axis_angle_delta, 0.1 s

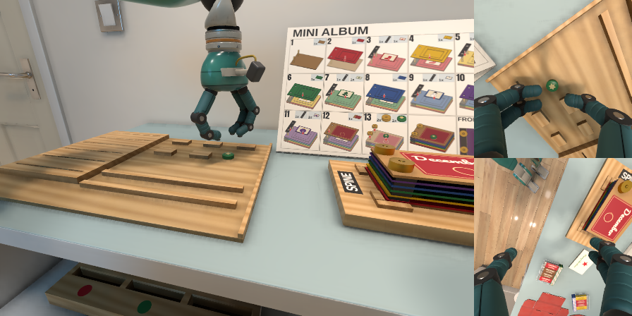R 422 -195 1029, 1 0 -100, 75 66 1, 114, tips 0 -66 146, 12 65 147, -12 65 147. L 522 262 908, 2 -1 -100, -94 33 -2, 30, tips 0 25 130, 12 -23 131, -12 -23 131. Base. Head 30 21. Camera 185 46 1019, 81 47 -36, 50 -87 0

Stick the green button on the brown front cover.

right position: 0.0 0.0 0.0; gripper: 11.3; thumb: 0.0 0.0 0.0; index: 0.0 0.1 0.0; middle: 0.0 0.0 0.0
left position: 0.0 0.0 -0.3; rotation: 0.17 0.36 -0.92 0.1; gripper: 3.0; thumb: 0.0 0.0 0.0; index: 0.0 0.0 0.0; middle: 0.0 0.0 0.0
base: 0.0 0.0 0.0
head: 0.1 -0.1
